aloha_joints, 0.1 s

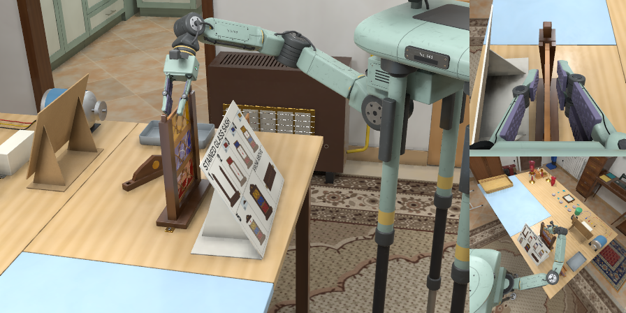R joints 1 105 -72 78 -49 75 -41, 557 502 320, -39 59 -71, 83 56 0, 26. Torso joints 604. Base. Camera -883 1512 1056, 68 -58 -45, -66 -75 -4
[0.010, 1.829, -1.261, 1.363, -0.860, 1.314, -0.709, 0.21, 0.604, 0.000, 0.000, 0.000]

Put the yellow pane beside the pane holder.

[0.024, 1.802, -1.277, 1.398, -0.877, 1.288, -0.714, 0.21, 0.604, 0.000, 0.000, 0.000]
